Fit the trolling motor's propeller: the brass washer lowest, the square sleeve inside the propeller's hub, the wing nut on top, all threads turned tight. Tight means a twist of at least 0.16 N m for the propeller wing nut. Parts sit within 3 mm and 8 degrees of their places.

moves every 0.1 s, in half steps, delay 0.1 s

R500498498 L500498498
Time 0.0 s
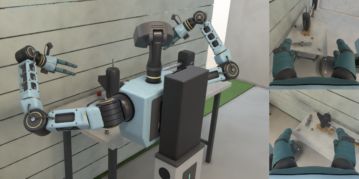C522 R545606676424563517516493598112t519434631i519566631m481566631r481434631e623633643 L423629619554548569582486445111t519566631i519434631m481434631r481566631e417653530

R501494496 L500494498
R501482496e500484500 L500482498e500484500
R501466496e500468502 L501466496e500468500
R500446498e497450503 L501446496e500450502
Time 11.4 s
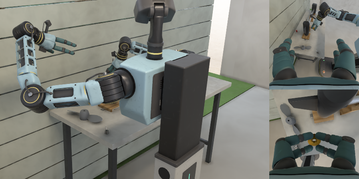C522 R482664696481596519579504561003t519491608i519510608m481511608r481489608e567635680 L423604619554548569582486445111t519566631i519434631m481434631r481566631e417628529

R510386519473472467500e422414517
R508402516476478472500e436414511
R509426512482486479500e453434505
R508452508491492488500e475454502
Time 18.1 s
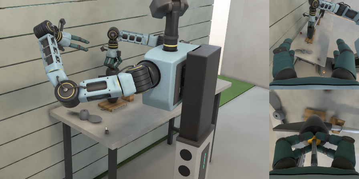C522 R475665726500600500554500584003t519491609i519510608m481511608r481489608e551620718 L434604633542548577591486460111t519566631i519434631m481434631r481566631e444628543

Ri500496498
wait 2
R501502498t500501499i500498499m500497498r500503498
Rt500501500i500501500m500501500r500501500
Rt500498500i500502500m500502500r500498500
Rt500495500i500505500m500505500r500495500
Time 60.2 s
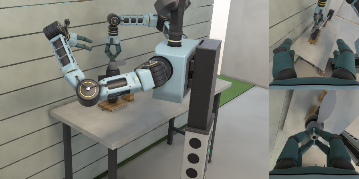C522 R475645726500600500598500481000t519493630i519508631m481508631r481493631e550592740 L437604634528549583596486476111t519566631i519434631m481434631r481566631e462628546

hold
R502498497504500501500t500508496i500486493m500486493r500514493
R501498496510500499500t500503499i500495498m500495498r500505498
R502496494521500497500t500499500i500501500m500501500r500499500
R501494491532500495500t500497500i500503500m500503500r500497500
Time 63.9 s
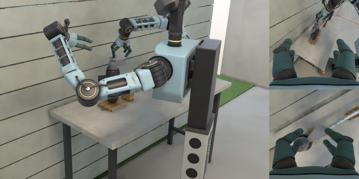C522 R486642737483587547594501533054t519465631i519535631m481535631r481458631e564593742 L437604634528548583596486476111t519566631i519434631m481434631r481566631e462628546

R505500446501482498500r500508500
R484502444501482498500r500508500
R463502454501480498500r500506500
R447500472500480500500
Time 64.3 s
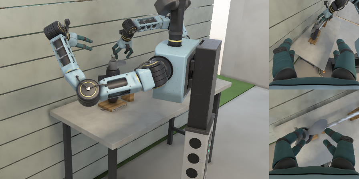C522 R486642729478586545591501542054t519465631i519535631m481535631r481468631e566592742 L438604634527548583596486476111t519566631i519434631m481434631r481566631e462628546

R440500497500480500500
R441500517500482500500r500497500
R453498536500482500500r500495500
R467498547499482502500r500492500
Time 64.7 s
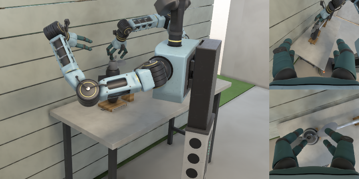C522 R477643729475587543586500551054t519465631i519535631m481535631r481472631e559590741 L437604633528548583596486476111t519566631i519434631m481434631r481566631e462628546

R481498540r500493500
R492500526r500494500
R500500512502498501500
hold
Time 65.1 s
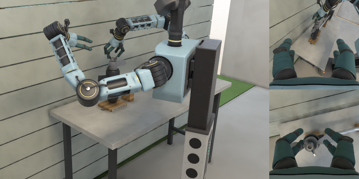C522 R473642734471587540582501557054t519465631i519535631m481535631r481463631e560591741 L437604633527548583596486476111t519566631i519434631m481434631r481566631e462628546

hold
Rr500501500
R503500502500498500500r500502501
R511500517500494500500r500503501
R519500534500488500500
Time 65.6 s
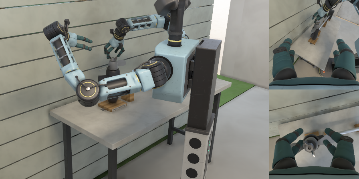C522 R473642735471587541582500557054t519465631i519535631m481535631r481462631e560592741 L437604633528548583596486476111t519566631i519434631m481434631r481566631e462628546

R533500541500486500500r500505500
R545500534500484500500
R552500515500482500500r500506500
R554500495500482500500r500507500
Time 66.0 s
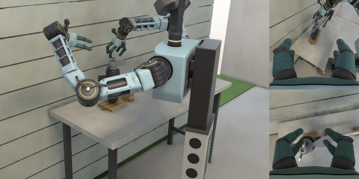C522 R477643740469587539578501562054t519465631i519535631m481535631r481461631e567596743 L437604633528548583596486476111t519566631i519434631m481434631r481566631e462628546

R546500473500482500500
R535500458500482500500r500508499
R515502448501480498500r500509499
R497504443501480498500
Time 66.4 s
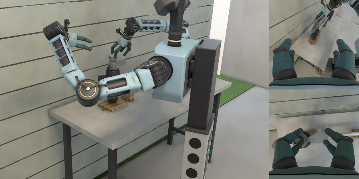C522 R483642738465586536573501568054t519465631i519535631m481535631r481462632e575602744 L437604633528548583596486476111t519566631i519434631m481434631r481566631e462628546

R472500451501480498500
R451500461500480500500r500499500
R440498482500482500500r500497500
R438500503500482500500r500495500
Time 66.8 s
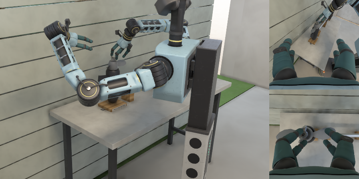C522 R481643730462587532564500577054t519465631i519535631m481535631r481472630e572599744 L438604634527549583596486476111t519566631i519434631m481434631r481566631e462628546

R446498524500482500500r500493501
R456498541501482503500r500491501
R477500554501482503500r500493501
R498500558501482503500r500495501
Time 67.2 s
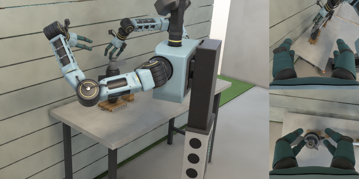C522 R472643732459587528556500583054t519465631i519535631m481535631r481467631e566597743 L437604633527548583596486476111t519566631i519434631m481434631r481566631e462628546

R520500554499482502500
R536500543500482500500
R547500524500482500500r500503500
R553500504502482501500r500505500
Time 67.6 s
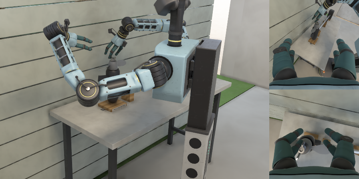C522 R472643739456587524549501587054t519465631i519535631m481535631r481460632e571601744 L437604633528548583596486476111t519566631i519434631m481434631r481566631e462628546

R551500481502482501500r500507499
R544502462501482498500r500507499
R527502448501480498500r500507499
R507502442501480498500r500505500
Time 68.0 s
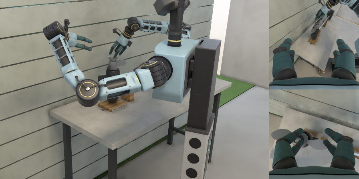C522 R479643739453586520540501592054t519465631i519535631m481535631r481463631e579607744 L437604633528548583596486476111t519566631i519434631m481434631r481566631e462628546

R480500444500480500500
R458500451500480500500r500499500
R444500468500482500500r500497501e448460499
R438500488500482500500r500495501
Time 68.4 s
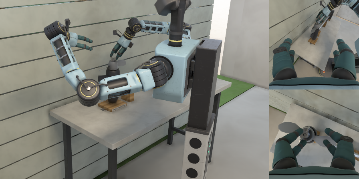C522 R479643732452586515531500595054t519465631i519535631m481535631r481470631e577605744 L438604634527549583596486476111t519566631i519434631m481434631r481566631e462628546

R442498512500482500500r500493501
R448498528500482500500r500493501
R459498523500486500500
R470498509501490496500r500497500
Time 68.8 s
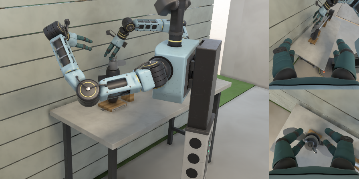C522 R469643731452587510520500598054t519465631i519535631m481535631r481465631e570600744 L437604633527548583596486476111t519566631i519434631m481434631r481566631e462628546

R489500495500488486500
R506500487500484474500r500501499
R521502483500480464500r500502500
R528502480500478460500r500503500
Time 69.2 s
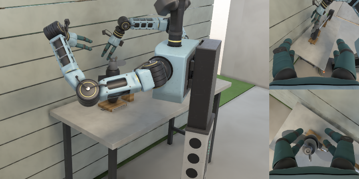C522 R465644732456590506513499599054t519465631i519535631m481535631r481462631e565598743 L437604634527548583596486476111t519566631i519434631m481434631r481566631e462628546

R530504479500476457500
R530504479500476457500
R529504481500476457500e450470482
R528502480499478458500e450474482
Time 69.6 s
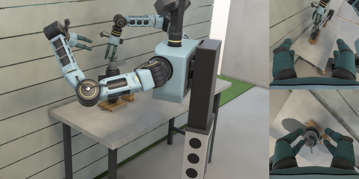C522 R470645729477597502500498600054t519465631i519535631m481535631r481465631e558594742 L437604634527548583596486476111t519566631i519434631m481434631r481566631e462628546

R523502484499482466500
R518500488499486476500
R512500493500492486500
hold
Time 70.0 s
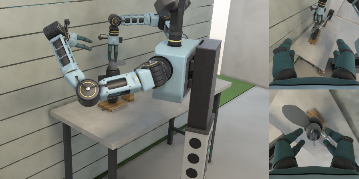C522 R474645726497600500489500599054t519465631i519535631m481535631r481465631e552591739 L437604633527548583596486476111t519566631i519434631m481434631r481566631e462628546

hold
hold
hold
Rt500505500i500495500m500495500r500505500
hold
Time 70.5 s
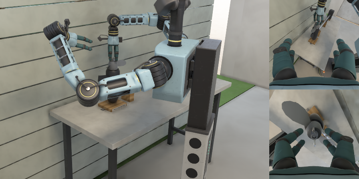C522 R475645726500600500487500599054t519465631i519535631m481534631r481465631e551590739 L437604633527548583596486476111t519566631i519434631m481434631r481566631e462628546

Rt500505500i500495500m500495500r500505500
Rt500505500i500495500m500495500r500505500
Rt500505500i500495500m500495500r500505500
Rt500505500i500495500m500495500r500506500
Rt500505500i500495500m500494500r500506500
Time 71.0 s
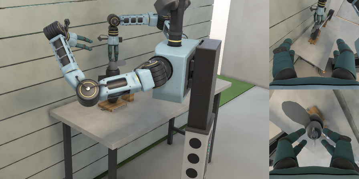C522 R475645726500600500487500599041t519472631i519529631m481528631r481471631e551590739 L437604633528548583596486476111t519566631i519434631m481434631r481566631e462628546

Rt500504500i500495500m500494500r500506500
Rt500504500i500495500m500494500r500506500
Rt500504500i500495500m500494500r500506500
Rt500504500i500495500m500494500r500506500
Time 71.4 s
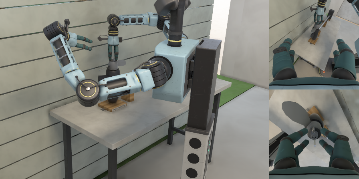C522 R475645726500600500487500599030t519477631i519523631m481522631r481478631e551590739 L437604633528548583596486476111t519566631i519434631m481434631r481566631e462628546

Rt500504500i500495500m500494500r500506500
Rt500504500i500495500m500494500r500506500
Rt500504500i500495500m500494500r500506500
Rt500504500i500495500m500494500r500506500
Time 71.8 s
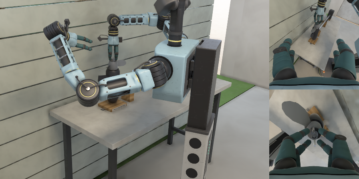C522 R475645726500600500487500599020t519482631i519518631m481515631r481484631e551590739 L437604633528548583596486476111t519566631i519434631m481434631r481566631e462628546

Rt500504500i500495500m500494500r500506500
Rt500504500i500495500m500494500r500506500
Rt500504500i500495500m500499499r500506499
Rt500504500i500495500m500500499
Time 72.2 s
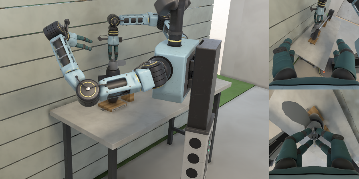C522 R475645726500600500487500599010t519487631i519512631m481510632r481491631e551590739 L437604634528548583596486476111t519566631i519434631m481434631r481566631e462628546

R502500497t500504500i500495500r500501499
Rt500505500i500495500
Rt500503498i500494497m500492497r500507497
Rt500511494i500481490m500479490r500520490
Rt500518489i500471480m500469481r500530481
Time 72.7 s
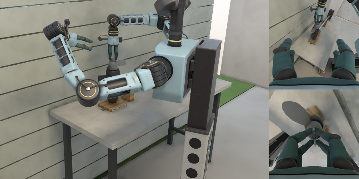C522 R475645726500600500487500599001t519491631i519508631m481511631r481493631e551590739 L437604633527548583596486476111t519566631i519434631m481434631r481566631e462628546

R503498499500516500500t500521488i500469478m500467478r500532478
R503498499500544500500t500520489
R503498499500570500500m500468479
R503498499500586500500
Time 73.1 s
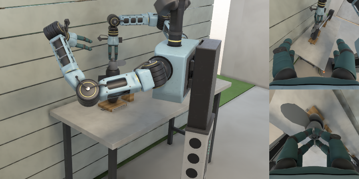C522 R475645726500600500499500600000t519492630i519507630m481509631r481494631e551590739 L437604633528548583596486476111t519566631i519434631m481434631r481566631e462628546

R503498499500594500500e499488494
R503498499500596500500
R503498499500596500500
R502498497500596500500
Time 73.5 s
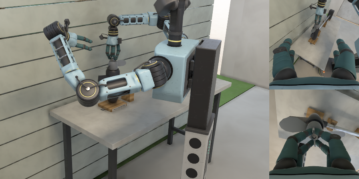C522 R475646726500600500547500588000t519492630i519506630m481509631r481494631e551589738 L437604633528548583596486476111t519566631i519434631m481434631r481566631e462628546

R504498498500596500500
R504498498500596500500
R504498498502596501500e497504501
R504498498502598501500
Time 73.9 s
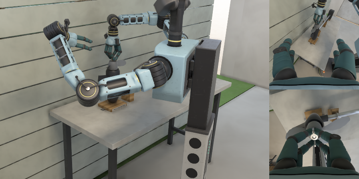C522 R475646726500600499581500559000t519491630i519506630m481509631r481495630e551588738 L437604634528548583596486476111t519566631i519434631m481434631r481566631e462628546

R504498498500582500500i500472481m500467478r500529480
R504498498500474500500t501523488i500476483m500464477r500525482e492498497
Rt502526487i500480486r500522485
hold
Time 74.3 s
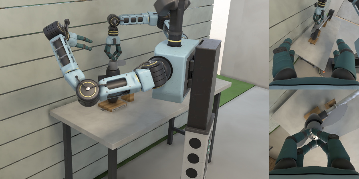C522 R475645726500600500594500534000t517487631i519502629m481513632r481498630e551589738 L437604634528549583596486476111t519566631i519434631m481434631r481566631e462628546

Rt501524487i500476484m500464476r500526482
Rt501522487i500474482r500528480
R504500498500504500500t501528482i500465473m500458466r500536470
R504500498500514500500t501529480i500464470m500457463r500538467
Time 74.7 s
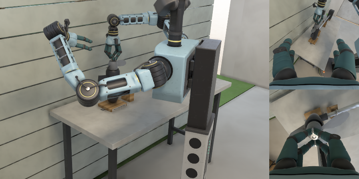C522 R475645726500600500589500547000t518490630i519505629m481510631r481496630e551588738 L437604634528548583596486476111t519566631i519434631m481434631r481566631e462628546

R504500498500522500500t500530480i500464469m500456462
R504500498500528500500i500464470
R503498499500498500500
Ri500466472r500536469
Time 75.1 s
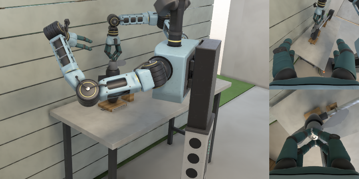C522 R475645726500600500592500539000t518489631i519503629m481511632r481497630e551588738 L437604634528548583596486476111t519566631i519434631m481434631r481566631e462628546

hold
Rt502531479m500455461
hold
Rt501527483i500469476m500460468r500533474
R504496498t500512494i500486492m500480490r500516491
R504492498t499499500i500501500m500501500r500499500
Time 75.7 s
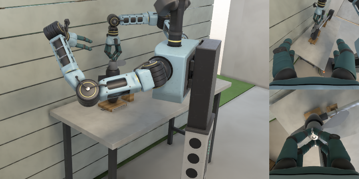C522 R475645726500600500590500543000t518490630i519504629m481511631r481497630e551589738 L437604633528548583596486476111t519566631i519434631m481434631r481566631e462628546

R504474498t500497500i500503500m500503500r500497500
R504454498502500501500t500496500i500504500m500505500r500496500
R513438492508494505500t501486500i500518501m500513499r500481500
R524434485517486511500t501484500i500519501r500480500
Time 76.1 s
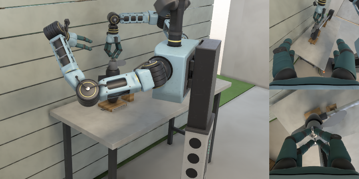C522 R475641726500600500590500543006t518485631i519507630m481515632r481493630e551588738 L437604634528548583596486476111t519566631i519434631m481434631r481566631e462628546

R535442480522478517500t501491500i500515501r500484500
R541450477527472520500t500498500m500504500r500493500
R544458476529470521500m500501500e556494506
R544460476530470520500
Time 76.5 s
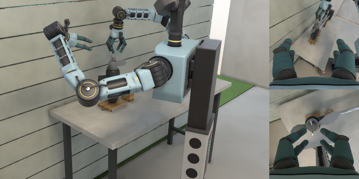C522 R479632724490599512584502553034t519474631i519524631m481525631r481475631e557586739 L437604633528548583596486476111t519566631i519434631m481434631r481566631e462628546

R543462475528472519500
R541464477527472518500
R535472480523476515500
R527478484517482511500
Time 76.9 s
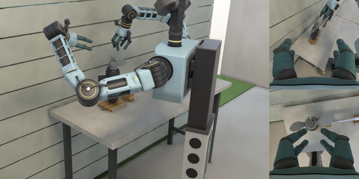C522 R486626720477594525575501566034t518475631i519524631m481525631r481475631e566586740 L437604633528548583596486476111t519566631i519434631m481434631r481566631e462628546

R517486489510490507500
hold
R504498498502498501500
hold
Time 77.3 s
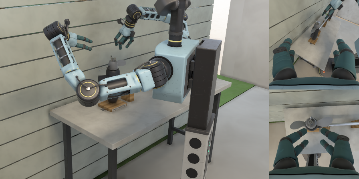C522 R488624719471591529571500571034t518475631i519524631m481525631r481475631e570587740 L437604633528548583596486476111t519566631i519434631m481434631r481566631e462628546

hold
hold
R503498499
hold
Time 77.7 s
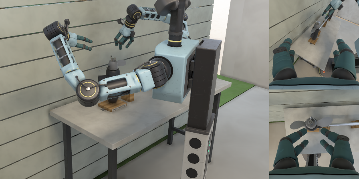C522 R488624719471591529570500571034t518475631i519524631m481525631r481475631e570588740 L437604633528548583596486476111t519566631i519434631m481434631r481566631e462628546

hold
hold
hold
hold
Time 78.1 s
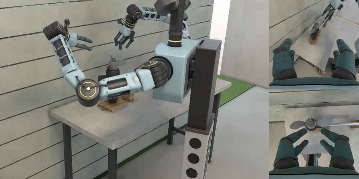C522 R488624719471591529570500571034t518475631i519524631m481525631r481475631e570588740 L437604633528548583596486476111t519566631i519434631m481434631r481566631e462628546

done
